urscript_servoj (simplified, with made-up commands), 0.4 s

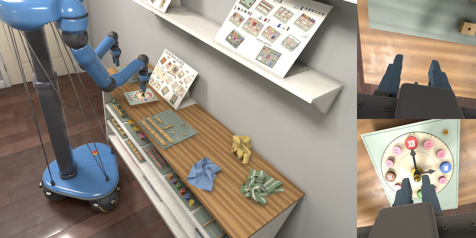R joints -37 21 83 0 -103 29, 468 79 890, 2 1 -100, 15 -99 -1, 19. L joints 45 1 113 1 -110 -31, 337 472 904, 6 4 -100, 25 -97 -3, 44. Torso joints 730. Base. Camera 117 -1449 1862, 31 73 -61, 94 -32 10
right: servoj([-0.6497, 0.3703, 1.4558, -0.0010, -1.8054, 0.5006])
right: rq_move(204)
left: servoj([0.7936, 0.0120, 1.9782, 0.0128, -1.9173, -0.5333])
left: rq_move(135)
set_torso([0.730])
set_base([0.000, 0.000, 0.0000])

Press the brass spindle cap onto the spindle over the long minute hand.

right: servoj([-0.6697, 0.2802, 1.8209, 0.0054, -1.9522, 0.5238])
right: rq_move(95)
left: servoj([0.7939, 0.0107, 1.9812, 0.0129, -1.9182, -0.5335])
set_base([0.000, 0.000, 0.0001])
